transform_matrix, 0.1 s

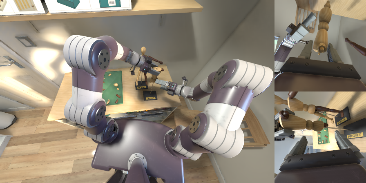R 411 -93 263, 46 81 -37, 20 -50 -84, 94. L 458 -48 354, 18 -80 -57, 97 23 -1, 51. Base. Camera 10 9 796, 51 8 -86, 15 -99 0
right matrix: 0.866 0.199 0.458 0.411 -0.311 -0.502 0.807 -0.093 0.391 -0.842 -0.373 0.263; gripper: 0.094
left matrix: -0.135 0.974 0.182 0.458 0.550 0.226 -0.804 -0.048 -0.824 -0.008 -0.566 0.354; gripper: 0.051
base: 0.000 0.000 0.000

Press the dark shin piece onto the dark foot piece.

right matrix: 0.819 0.229 0.527 0.407 -0.331 -0.562 0.758 -0.102 0.469 -0.795 -0.384 0.263
left matrix: -0.134 0.973 0.188 0.452 0.551 0.231 -0.802 -0.026 -0.824 -0.004 -0.567 0.365
